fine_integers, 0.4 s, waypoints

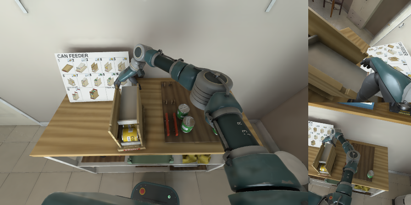R 560 228 982, 0 -3 -100, -25 97 -3, 96, tips 16 -15 121, 21 109 122, 4 109 124, -13 109 120, -28 105 101. Base. Head 9 52. Camera 129 12 1449, 61 10 -79, 16 -99 0
56008,22758,98210,4025,-31097,433,9600,1561,-1523,12106,2082,10873,12250,350,10910,12368,-1298,10944,11974,-2790,10545,10145,0,0,0,1642,9028

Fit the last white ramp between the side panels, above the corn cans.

55752,25844,100906,295,-31311,645,9600,1560,-1596,12095,2075,10841,12244,359,10876,12354,-1292,10965,11967,-2833,10818,9940,-6,-15,1,1636,9028
